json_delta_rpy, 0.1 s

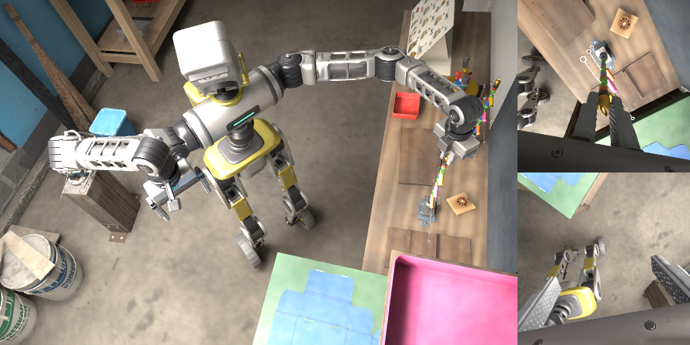R 298 -272 564, 0 0 -100, 0 -100 0, 110. L 535 407 356, 0 0 -100, 99 -10 0, 15. Base. Camera 863 -241 1388, -52 16 -84, 55 82 -19

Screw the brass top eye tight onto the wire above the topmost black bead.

{"left": {"position": {"x": 0.3, "y": 0.2, "z": -1.4}, "grip": 0.09}}
